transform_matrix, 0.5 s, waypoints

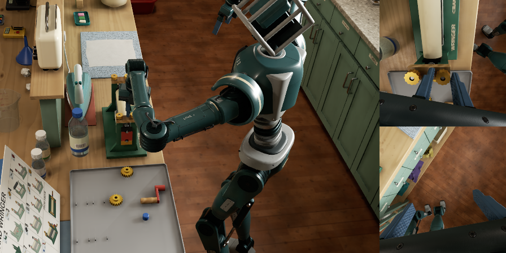R 356 -289 1193, 26 1 -96, 0 -100 -1, 110. L 408 299 1064, 1 1 -100, -89 -45 -2, 31. Base. Camera -415 1521 2286, 33 -68 -65, -86 -50 9
right matrix: 0.965 0.001 0.262 0.356 -0.002 -1.000 0.010 -0.289 0.262 -0.011 -0.965 1.193; gripper: 0.110
left matrix: 0.449 -0.894 0.011 0.408 -0.894 -0.449 0.012 0.299 -0.006 -0.015 -1.000 1.064; gripper: 0.031
base: 0.000 0.000 0.000

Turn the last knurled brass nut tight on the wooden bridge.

right matrix: 0.965 0.001 0.263 0.357 -0.002 -1.000 0.010 -0.288 0.263 -0.011 -0.965 1.193
left matrix: -0.273 -0.962 0.008 0.408 -0.962 0.273 0.016 0.299 -0.017 -0.003 -1.000 1.064; gripper: 0.016
